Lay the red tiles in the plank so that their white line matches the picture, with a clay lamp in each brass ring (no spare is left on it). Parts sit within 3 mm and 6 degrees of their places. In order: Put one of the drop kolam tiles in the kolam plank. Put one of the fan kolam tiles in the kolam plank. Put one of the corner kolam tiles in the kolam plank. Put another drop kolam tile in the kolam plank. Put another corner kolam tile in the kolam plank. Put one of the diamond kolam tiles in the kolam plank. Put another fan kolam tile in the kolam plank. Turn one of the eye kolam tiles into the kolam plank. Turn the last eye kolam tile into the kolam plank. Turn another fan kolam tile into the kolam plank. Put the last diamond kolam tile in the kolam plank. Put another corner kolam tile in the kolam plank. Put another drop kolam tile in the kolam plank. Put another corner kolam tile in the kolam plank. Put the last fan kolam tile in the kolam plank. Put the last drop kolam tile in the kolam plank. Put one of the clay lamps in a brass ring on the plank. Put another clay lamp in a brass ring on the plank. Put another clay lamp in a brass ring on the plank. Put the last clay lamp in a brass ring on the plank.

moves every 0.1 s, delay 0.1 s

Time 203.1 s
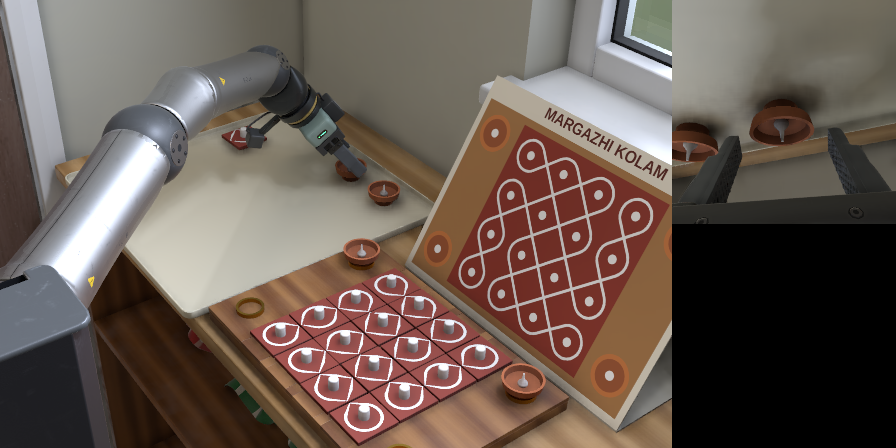C535 R501704598558579521466499594069e438641501

hold
hold
R500500500499500500473
hold
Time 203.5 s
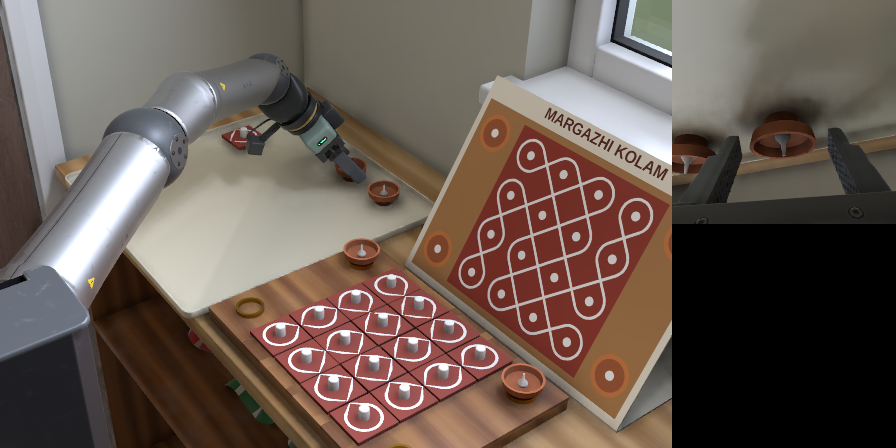C535 R501705598558579521466499594064e438642502

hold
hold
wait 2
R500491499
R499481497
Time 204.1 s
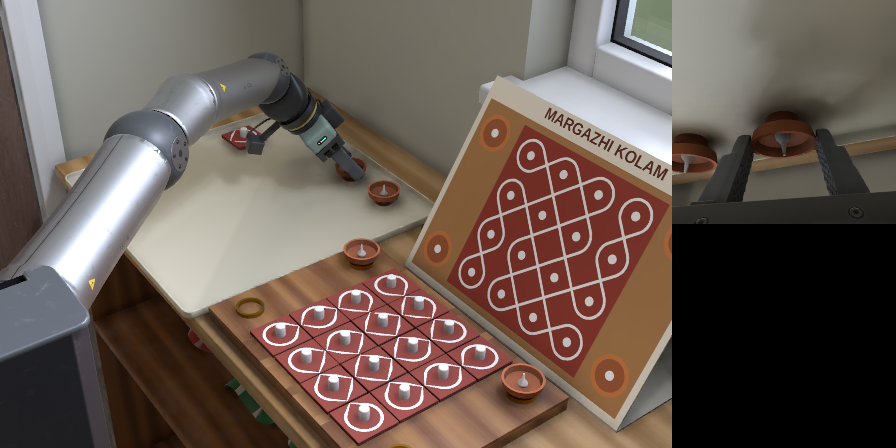C535 R501705598558579521466500594050e438642501

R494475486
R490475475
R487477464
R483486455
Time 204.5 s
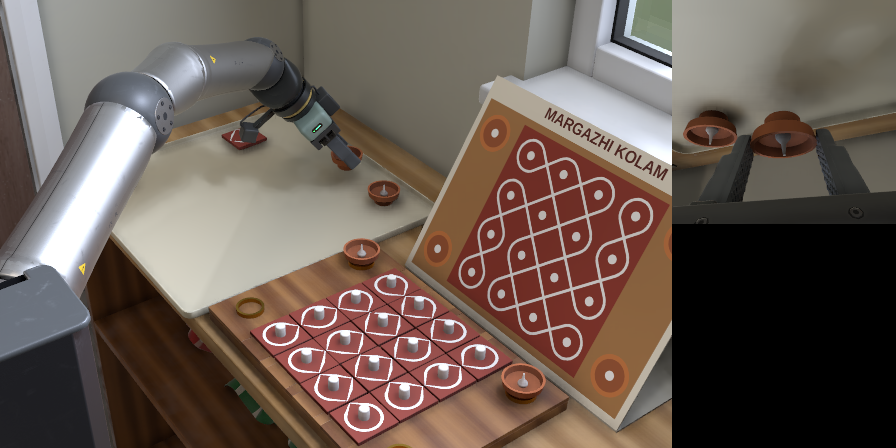C535 R498694590558579521466500594051e432619495

R480493448
R478496442
R477498438
R477499437
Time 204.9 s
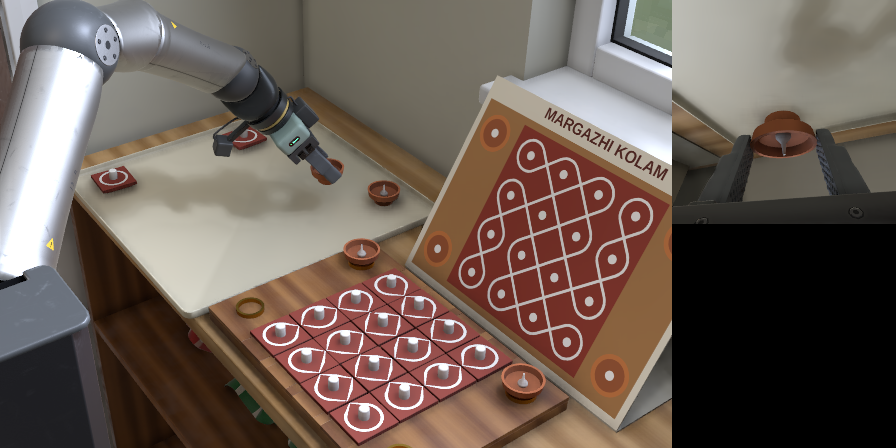C535 R489691567558579522466499594050e420596482

R477499438
R476499437
R476499437
R477499438
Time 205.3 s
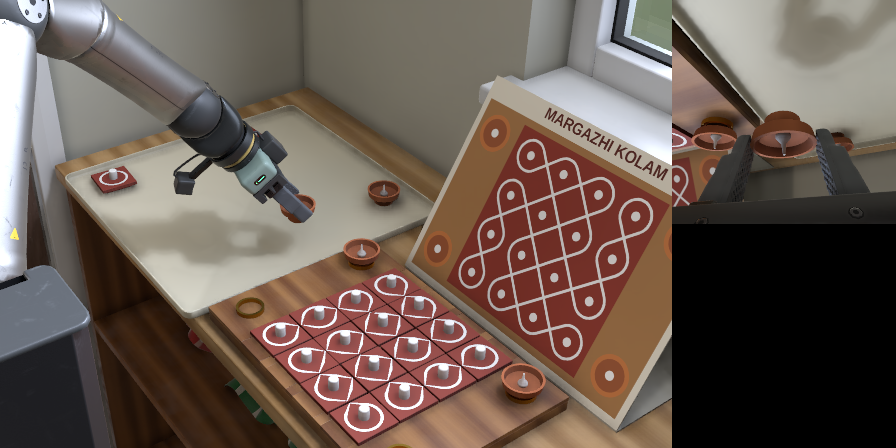C535 R478690539558579522466499594050e408582468

R478500439
R479502443
R482505451
R488508467
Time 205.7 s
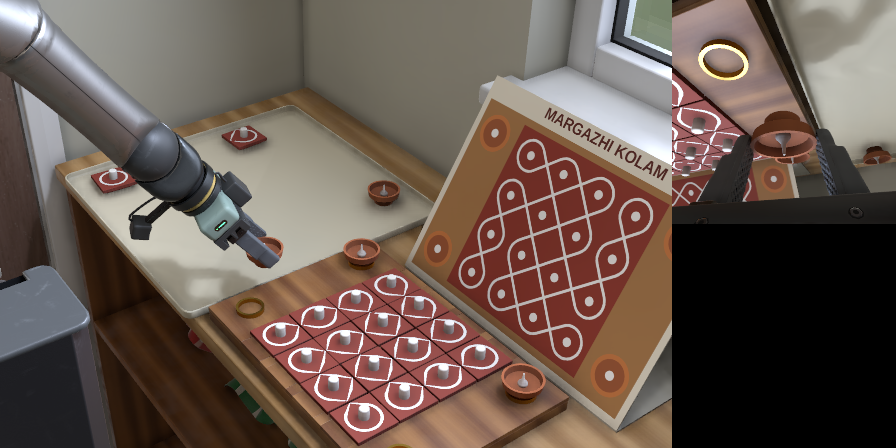C535 R469691513557579521466499594050e397575454

R494508483
R498506493
hold
hold
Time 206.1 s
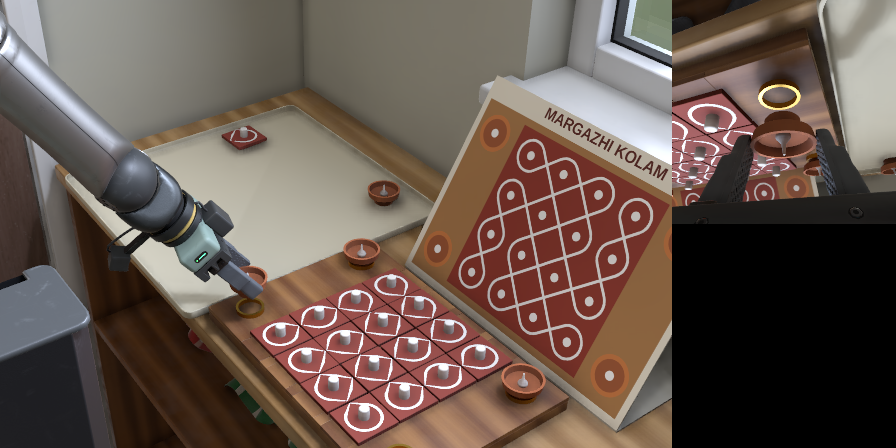C535 R466694506558579521466500594050e392576455

R500501501
R500508500
R501515500
R501515500
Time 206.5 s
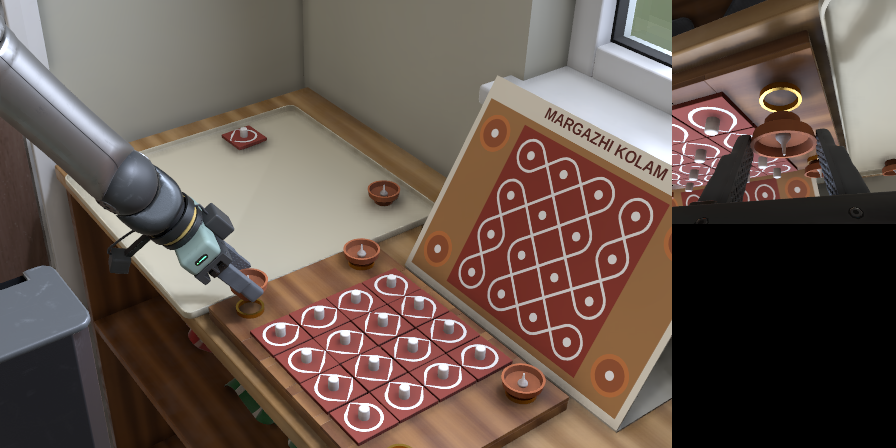C535 R466696506558579521466500594050e388580460

R500511500
R500507500
R500505500500500500519
hold
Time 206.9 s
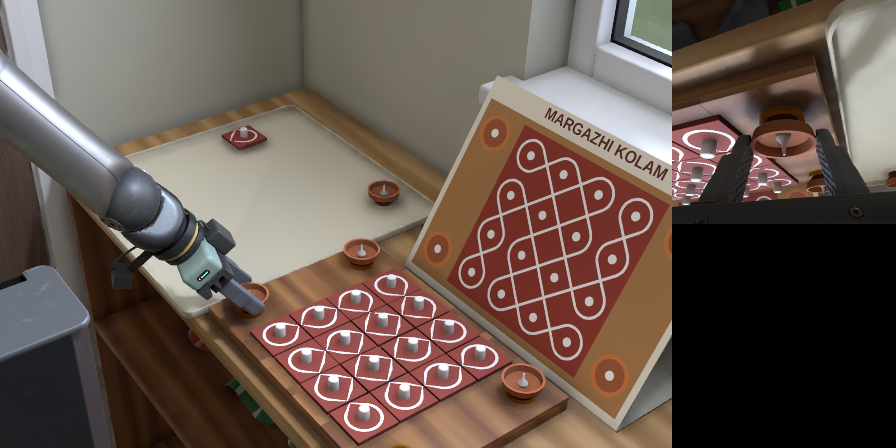C535 R466701506558579521466500594050e382585465

hold
hold
hold
hold
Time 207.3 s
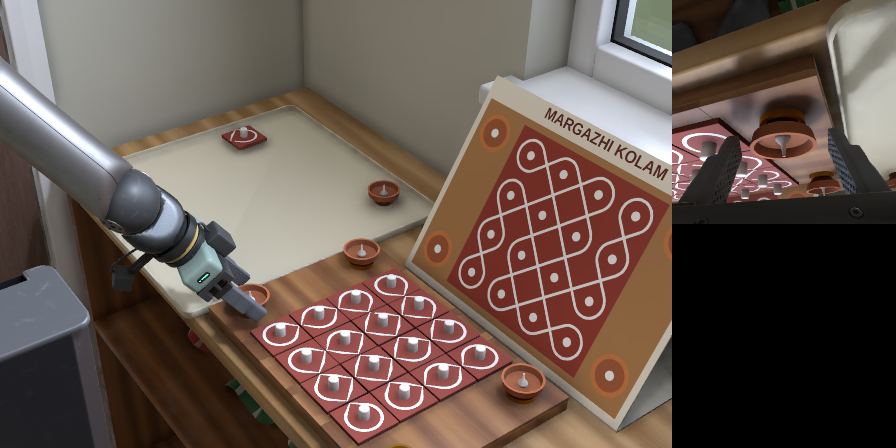C535 R466701506558579521466500594069e381586465

hold
hold
R500492501501500500500e515487489
R502484504502503501500e535473478
R512480516508512506500e552473479
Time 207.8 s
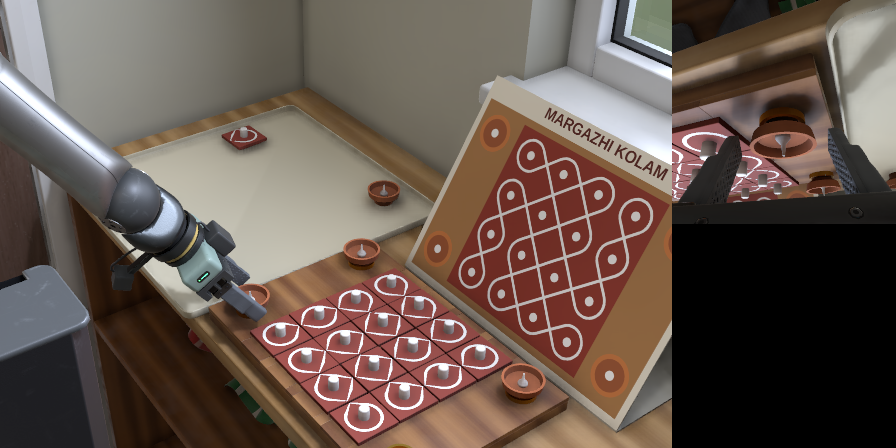C535 R466699506558579521467499594069e389580460

R519482529515521512500e556482488
R524487536518526515500
R525494539519529516500
R526500542518531516500
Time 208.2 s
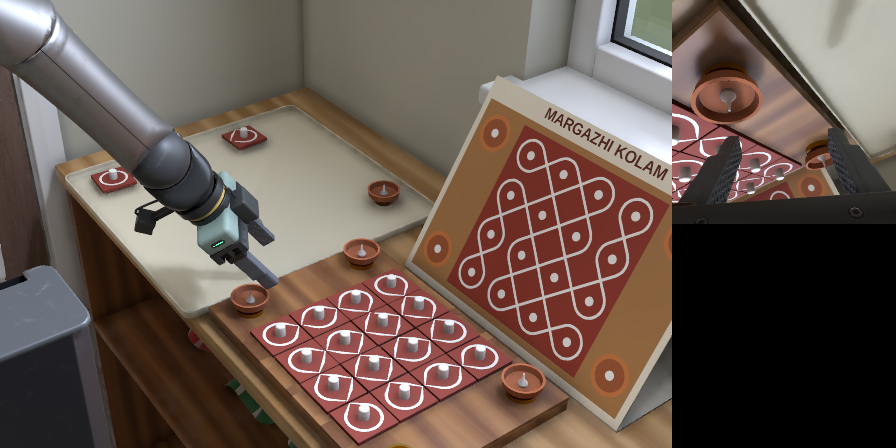C535 R475692519550584521502474597069e411576459

R527501542518532517500
R528502542517534517500
R528502542516534517500
R527503543515534517500
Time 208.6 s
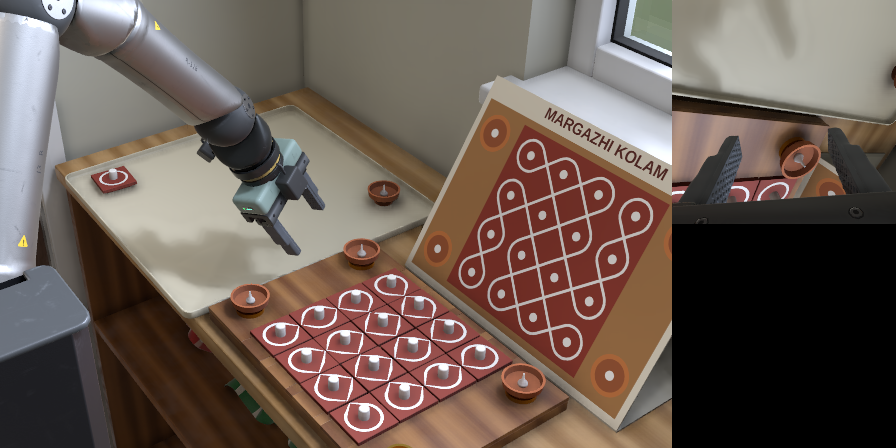C535 R487693538539590521555459572069e427584468

R528502542514535517500
R527503543513535517500
R527503543512535517500
R527503542510536517500
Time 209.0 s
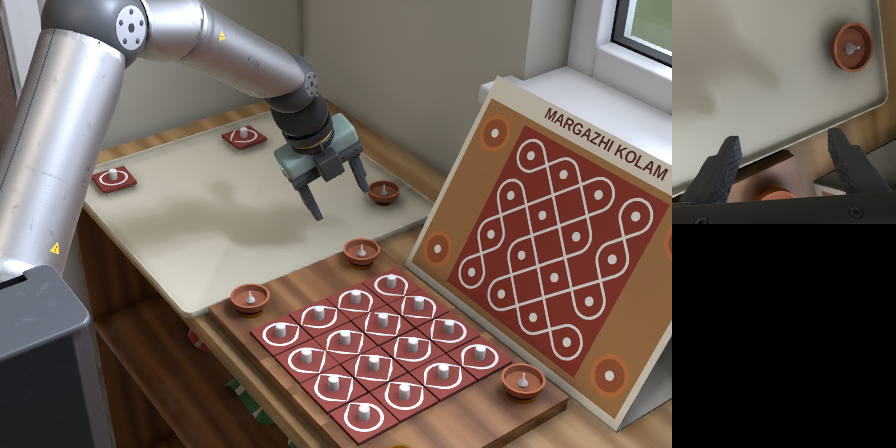C535 R499694557526594523592468524069e440598479

R527504541509535517500
R525505538507532515500
R521506533505528513500
R514507524504519509500
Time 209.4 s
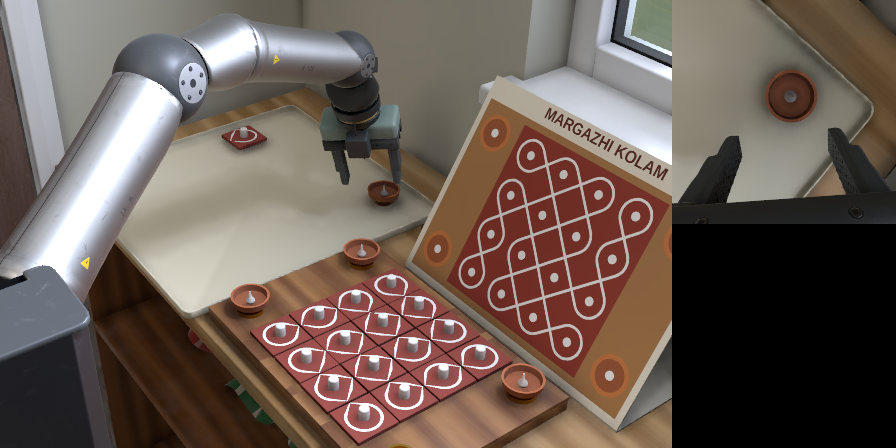C535 R510695574514596523595493471069e452622490

R509507513503510504500
R504504506501504502500
hold
hold
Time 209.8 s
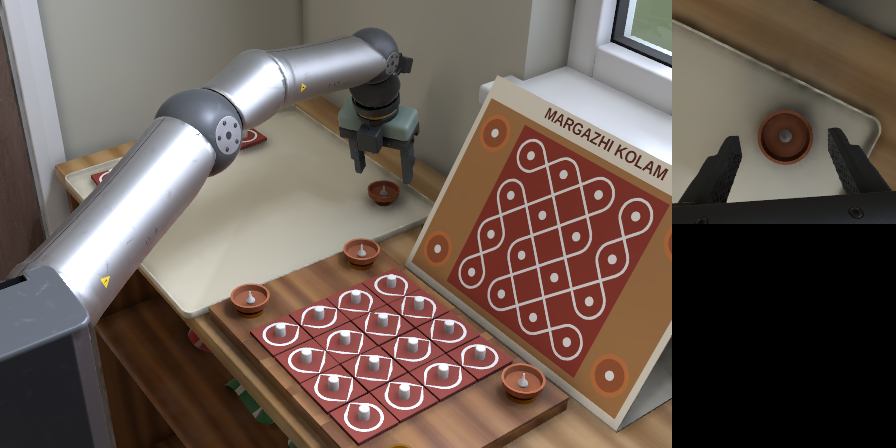C535 R513698579511597523591500457069e456632491

R500499500501500499500
hold
hold
R500510500
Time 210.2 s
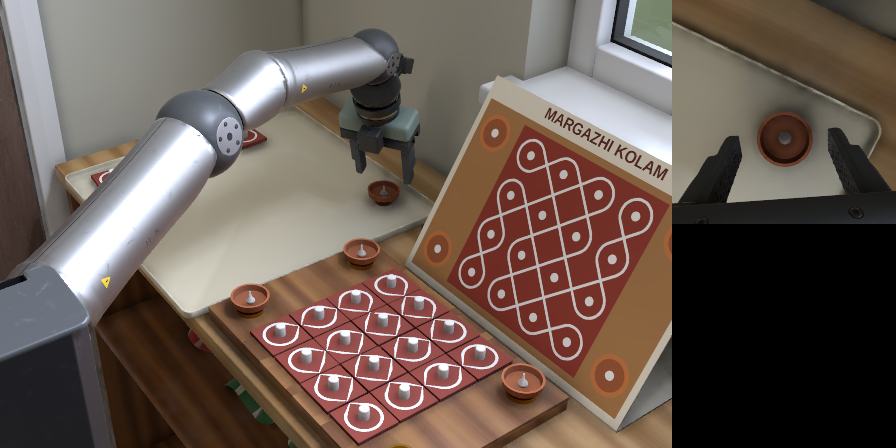C535 R513698579511596524590500457069e456631491

R499520499
R499521500499500500500
R500514500
R501508500
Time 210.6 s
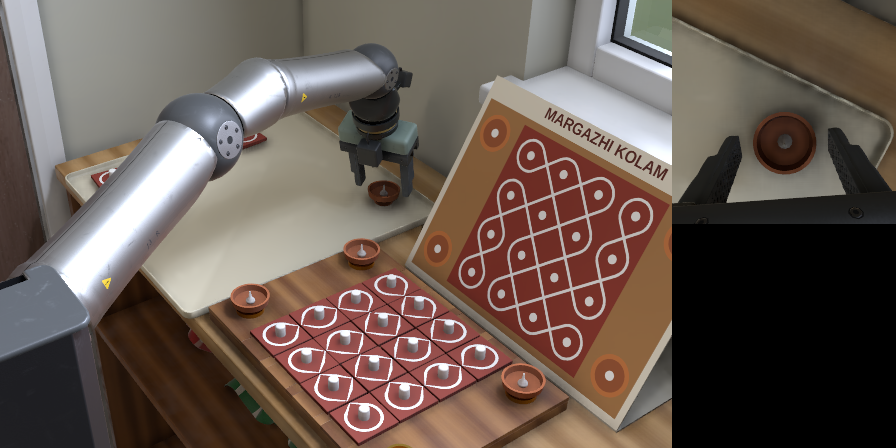C535 R513705579511597523590500457069e456634492

hold
R500500500
R500500500500500500473
hold
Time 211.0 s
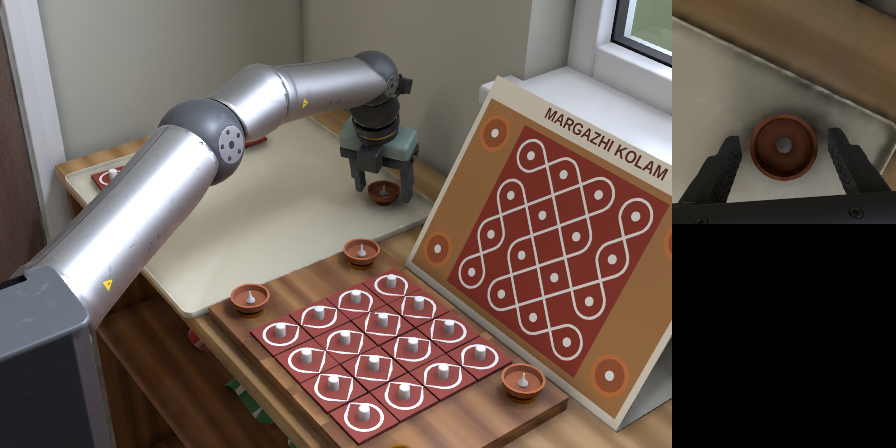C535 R513706579511597523590500457069e456634492

hold
hold
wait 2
R500490499
R500480496
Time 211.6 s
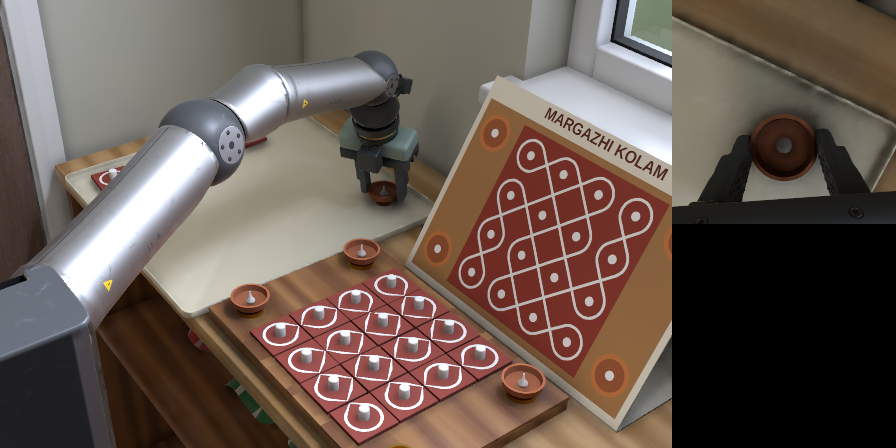C535 R513706579511597523590500457050e456633492

R498473481
R496472464
R494477449
R494489441
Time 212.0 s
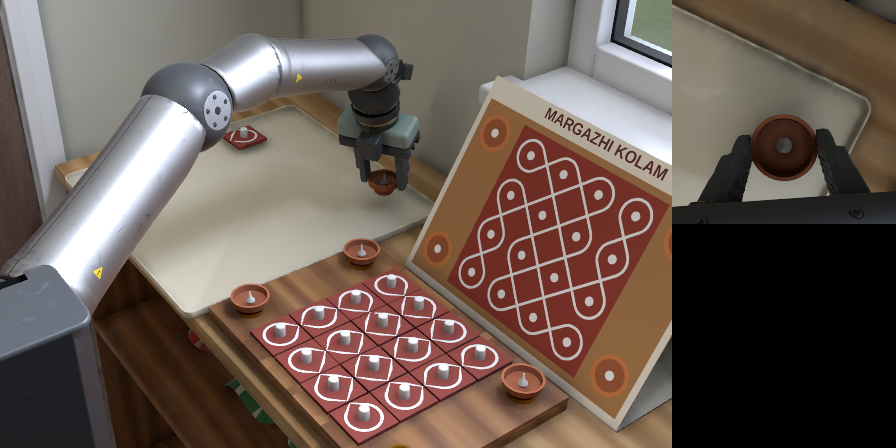C535 R512694568512596524590500457050e451610484

R494496436
R495498434
R497499435
R498499435
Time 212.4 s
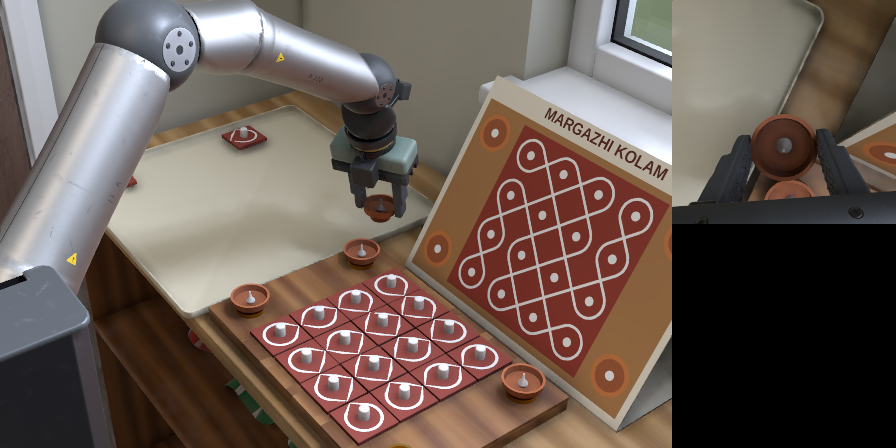C535 R510692540512596524591500458050e447590468

R499499435
R500499435
R501499436
R501499435
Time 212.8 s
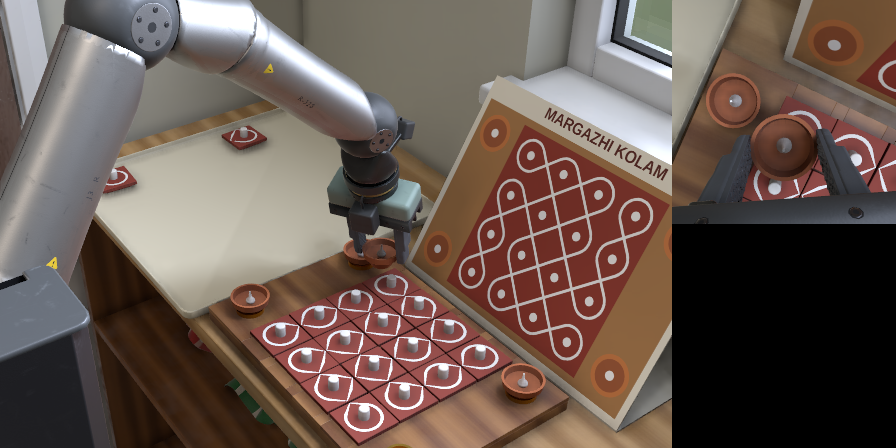C535 R510692511512596524591500458050e446579451

R502499435
R502499436
R503499436
R503499435
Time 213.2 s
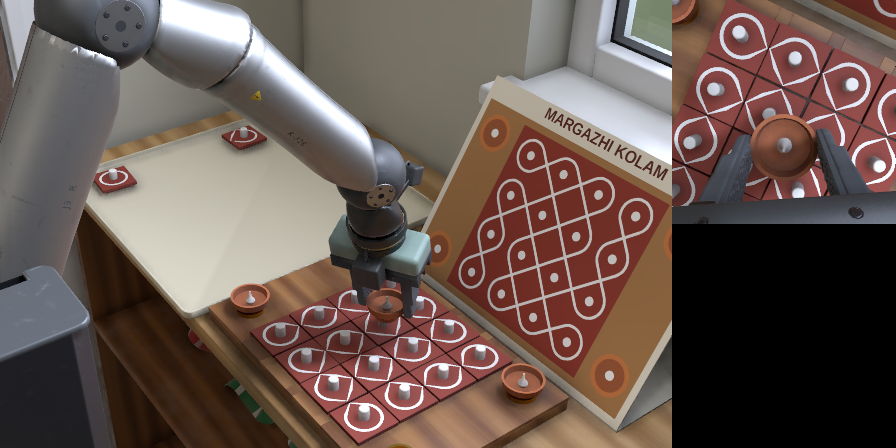C535 R510691483512596524591500458050e445573436

R502499436
R502499436
R502502440
R502505446
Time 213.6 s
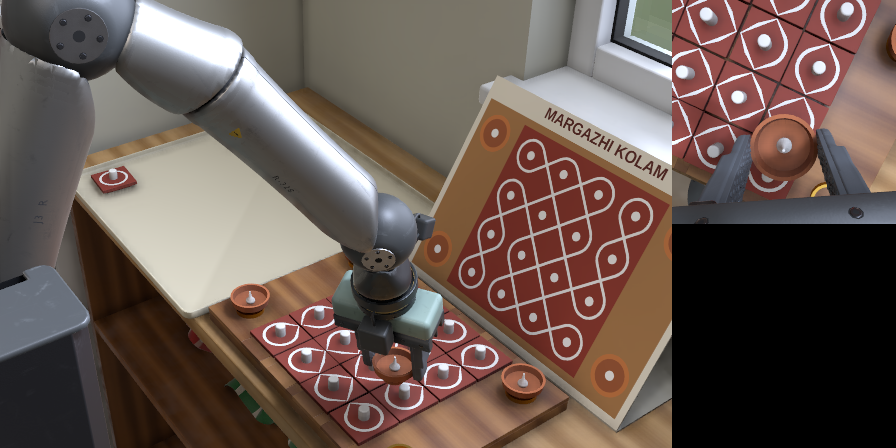C535 R511691454512596524590500457050e443570424

R501507461
R501509478
R501507491
hold
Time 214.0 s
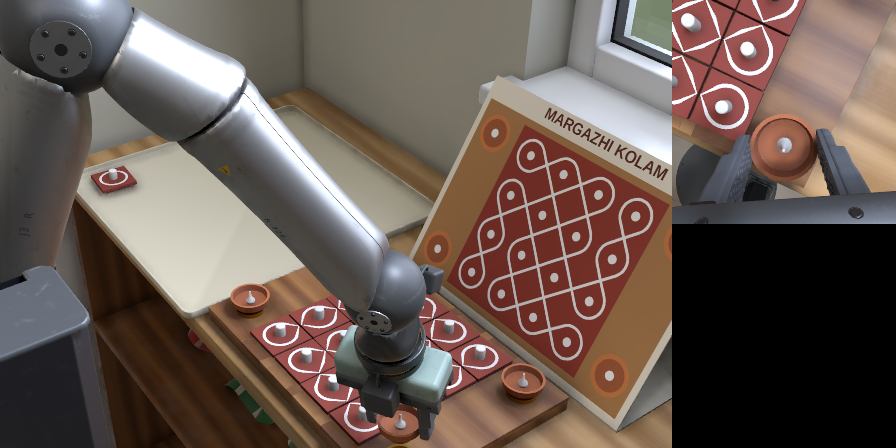C535 R511694440511597523590500457050e445570421

R500500500
R500500500
hold
R500506500
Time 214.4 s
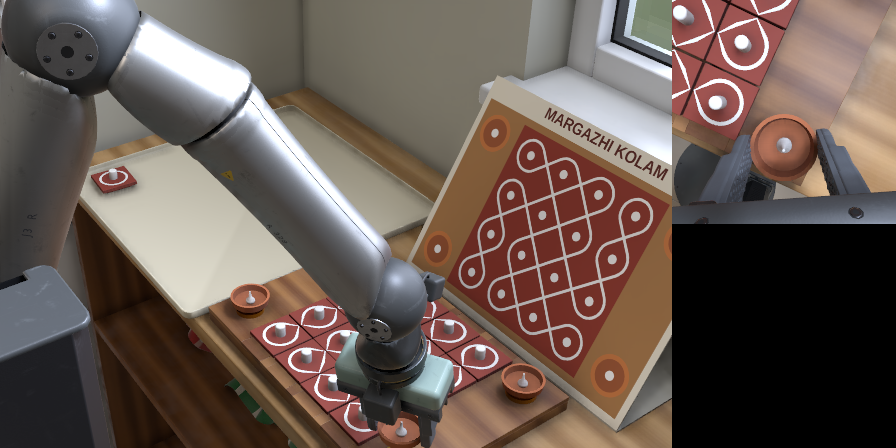C535 R511695439511597523590500457050e445570421

R500514501
R500516501
R500513500
R500508499
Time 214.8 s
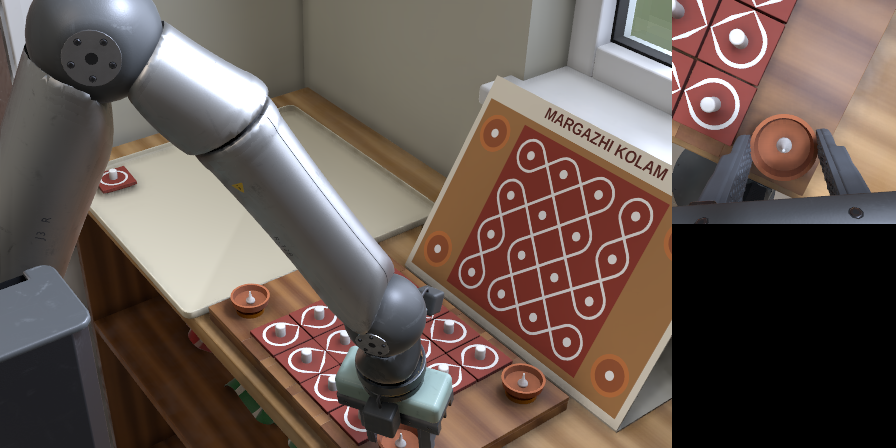C535 R512701440511597523590500457050e450572422

R500505500500500500519
R499503500
R500501500
hold
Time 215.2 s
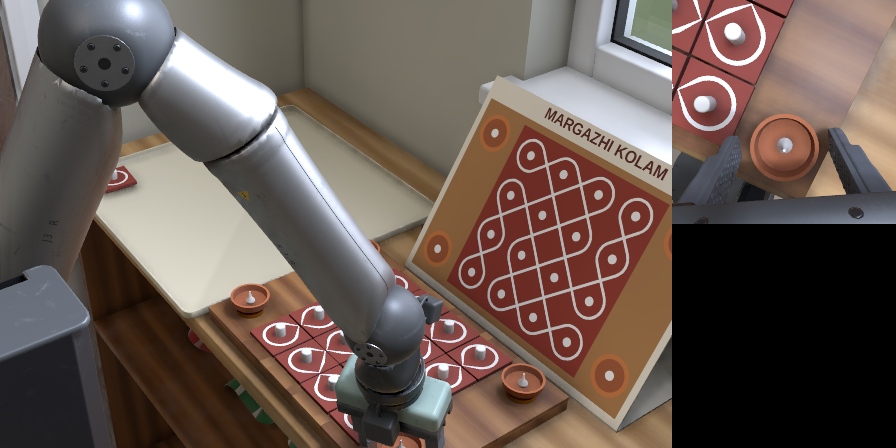C535 R511702439511597523590500457069e451573422

hold
hold
R499491500
R499479500500500500540
R500462500
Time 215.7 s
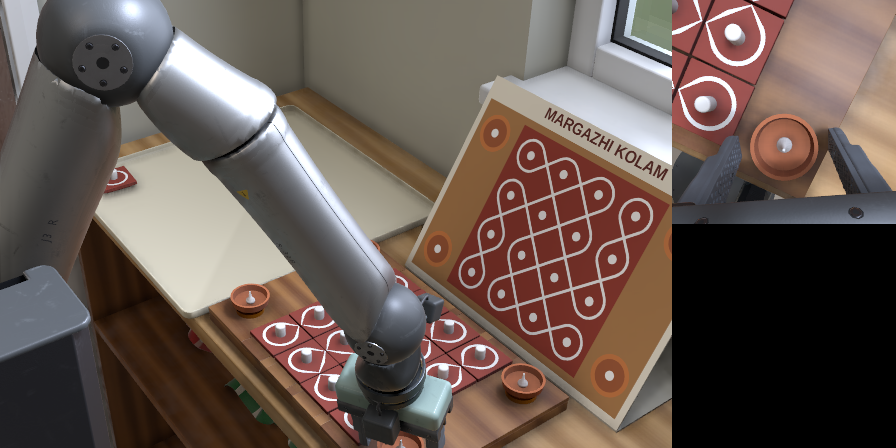C535 R511699440511597523591500457069e447571421

R501450500
R500446500
R500451500
R500464500
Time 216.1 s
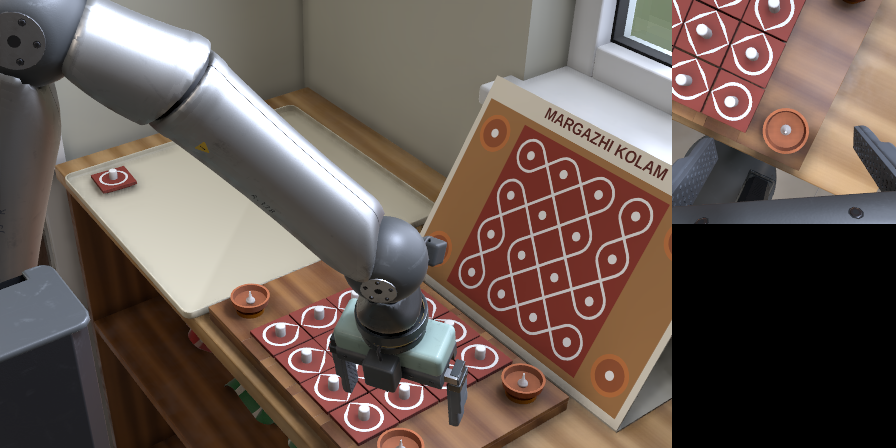C535 R511678440512597523590499457109e432566417

R500479500
R500491500
hold
hold
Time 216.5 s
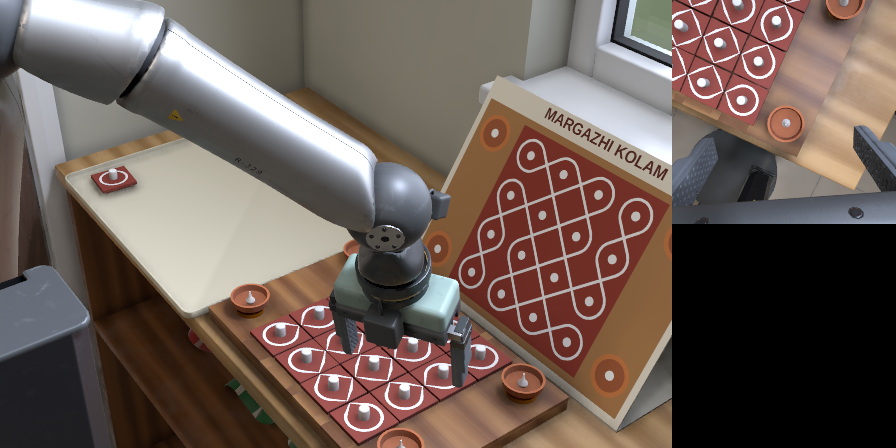C535 R511670439511597523590500457109e428565416

hold
hold
hold
hold
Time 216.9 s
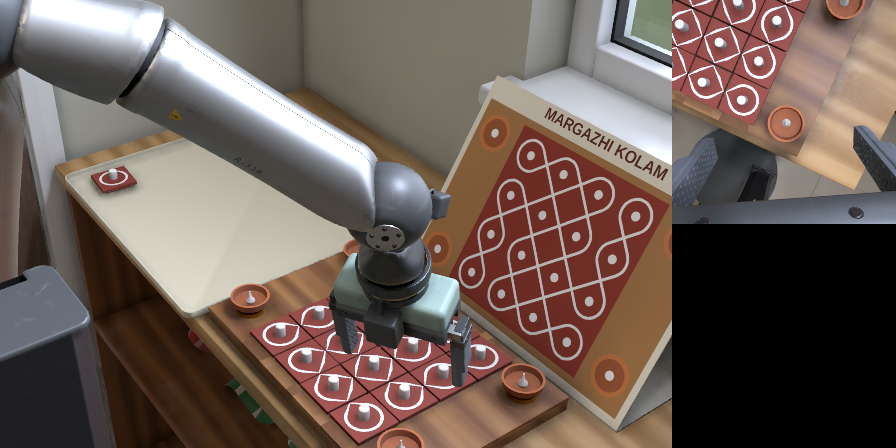C535 R511670439511597523590500457109e429565416

hold
hold
hold
hold
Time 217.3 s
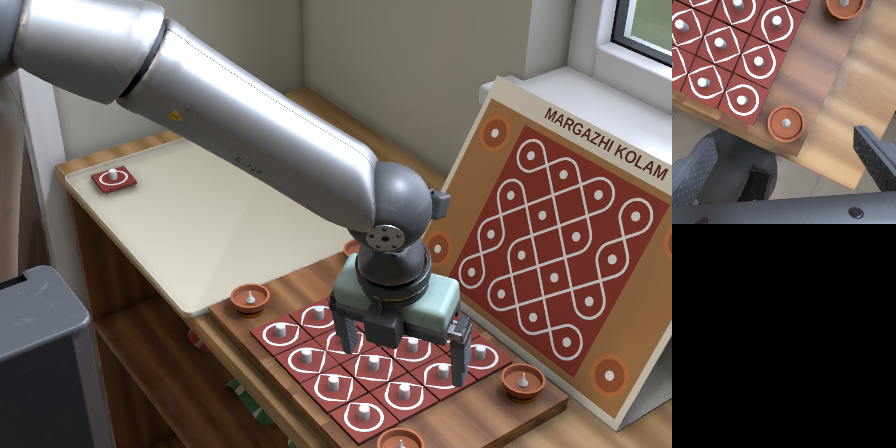C535 R511670439511597523590500457109e429565416

done
